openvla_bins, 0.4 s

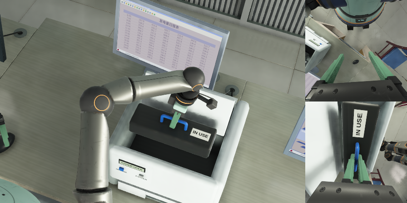R 67 65 1574, -19 56 80, -36 72 -59, 10. L -409 114 1243, -6 61 79, -91 30 -30, 80. Camera 1622, 6 -61 -79

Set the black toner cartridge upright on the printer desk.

64 100 133 128 128 127 0 128 128 128 128 128 128 255
